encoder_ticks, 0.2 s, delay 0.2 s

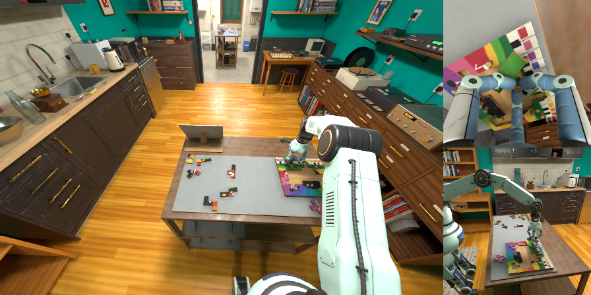R joints 17 58 60 2 58 38, 621 -186 889, 0 1 -100, 56 -83 -1, 7, tips 0 -10 132, 11 6 132, -10 5 132. Torso joints 309. Base. Camera 50 213 1563, 70 2 -72, 3 -100 0
2236,2705,2730,2074,2703,2484,7,0,-10,132,11,6,132,-10,5,132,309,0,0,2048

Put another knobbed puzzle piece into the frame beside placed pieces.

2293,2757,2632,2072,2752,2024,0,0,0,125,-4,-2,120,4,-2,120,309,0,0,2048
